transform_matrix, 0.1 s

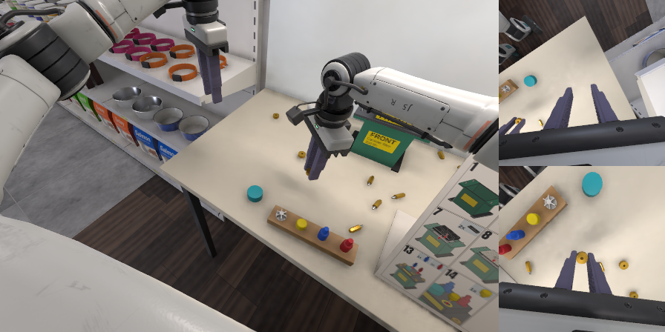R 539 20 80, 1 0 -100, 84 54 1, 22. L 580 320 214, 0 0 -100, 58 82 0, 39. Base. Head 23 49. Camera 142 30 510, 61 26 -75, 39 -92 0
right matrix: -0.544 0.839 0.009 0.539 0.839 0.544 0.004 0.020 -0.001 0.009 -1.000 0.080; gripper: 0.022
left matrix: -0.817 0.576 -0.001 0.580 0.576 0.817 0.001 0.320 0.002 0.000 -1.000 0.214; gripper: 0.039
base: 0.000 0.000 0.000
head: 0.400 0.849

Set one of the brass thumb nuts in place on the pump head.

right matrix: -0.587 0.809 0.000 0.539 0.809 0.587 0.001 0.012 0.000 0.001 -1.000 0.128; gripper: 0.000
left matrix: -0.817 0.576 -0.001 0.580 0.576 0.817 0.002 0.320 0.002 0.001 -1.000 0.214
